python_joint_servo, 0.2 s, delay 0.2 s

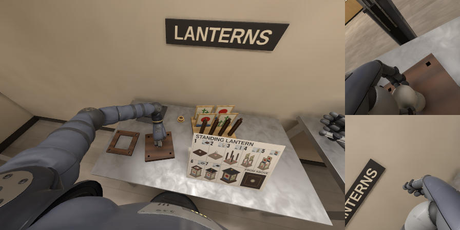R joints -12 21 56 134 81 -63 65, 409 -392 488, 66 75 -2, 75 -66 -8, 96, tips 15 -12 123, 21 106 124, 4 106 125, -13 107 122, -28 104 102. L joints 59 32 -89 71 102 -86 -124, 439 179 89, 0 0 -100, 94 35 0, 36, tips 17 -19 124, 24 -69 125, 7 -71 125, -10 -42 56, -22 -41 51. Torso joints 838. Base. Head 12 50. Camera 125 17 764, 62 13 -77, 21 -98 0
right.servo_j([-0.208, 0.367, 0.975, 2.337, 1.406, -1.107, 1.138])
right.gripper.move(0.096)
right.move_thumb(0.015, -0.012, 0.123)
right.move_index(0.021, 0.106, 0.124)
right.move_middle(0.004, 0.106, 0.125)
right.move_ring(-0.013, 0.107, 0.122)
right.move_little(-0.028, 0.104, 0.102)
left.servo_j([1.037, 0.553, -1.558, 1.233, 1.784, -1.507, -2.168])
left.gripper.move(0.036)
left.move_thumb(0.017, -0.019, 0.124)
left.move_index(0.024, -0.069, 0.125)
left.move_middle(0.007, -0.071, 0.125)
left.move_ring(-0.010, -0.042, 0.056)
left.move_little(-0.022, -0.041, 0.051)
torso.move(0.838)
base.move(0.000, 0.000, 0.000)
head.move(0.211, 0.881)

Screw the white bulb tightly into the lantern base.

right.servo_j([-0.208, 0.367, 0.975, 2.337, 1.407, -1.107, 1.137])
left.servo_j([1.092, 0.431, -1.658, 1.210, 1.622, -1.689, -2.539])
left.gripper.move(0.020)
left.move_thumb(0.015, -0.032, 0.122)
left.move_index(0.023, -0.063, 0.124)
left.move_middle(0.006, -0.065, 0.123)
left.move_ring(-0.010, -0.043, 0.056)
left.move_little(-0.021, -0.041, 0.051)
head.move(0.209, 0.881)
